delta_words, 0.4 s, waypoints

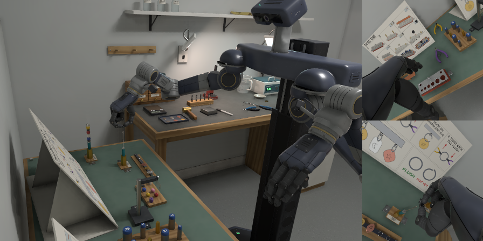R -206 450 1056, 0 100 0, -84 0 -54, 1, tips 18 35 106, 19 57 108, 6 44 65, -10 42 58, -22 41 52. L 268 385 584, 0 100 0, 88 0 48, 96, tips 15 12 123, 21 -106 124, 4 -106 125, -13 -107 122, -28 -104 102. Base. Camera 617, 2 36 93, 100 -5 0

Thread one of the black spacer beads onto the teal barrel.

R right 1 down 31 near 4 tipaway 0 close 1t500504498i500497498m500500500r500499500l500500500 L right 0 tipaway 0 B500500500
